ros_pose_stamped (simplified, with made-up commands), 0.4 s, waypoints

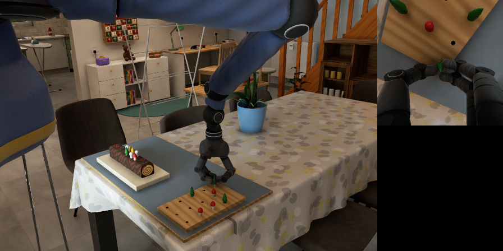R 672 -390 44, 1 0 -100, 3 100 0, 4, tips 0 -15 158, 15 13 160, -15 9 159. Camera -398 -737 670, 87 36 -34, 37 -93 -4
pose: {position: {x: 0.6721, y: -0.3902, z: 0.0441}, orientation: {x: 0.014, y: 1.000, z: 0.000, w: 0.003}}
gripper: {position: 0.0035}
thumb: {thumb_x: 0.0000, thumb_y: -0.0152, thumb_z: 0.1579}
index: {index_x: 0.0152, index_y: 0.0128, index_z: 0.1601}
middle: {middle_x: -0.0152, middle_y: 0.0089, middle_z: 0.1591}

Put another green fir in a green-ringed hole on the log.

pose: {position: {x: 0.6747, y: -0.3771, z: 0.0891}, orientation: {x: 0.040, y: 0.999, z: 0.000, w: 0.004}}
gripper: {position: 0.0001}
thumb: {thumb_x: 0.0000, thumb_y: -0.0133, thumb_z: 0.1567}
index: {index_x: 0.0152, index_y: 0.0097, index_z: 0.1586}
middle: {middle_x: -0.0152, middle_y: 0.0089, middle_z: 0.1590}
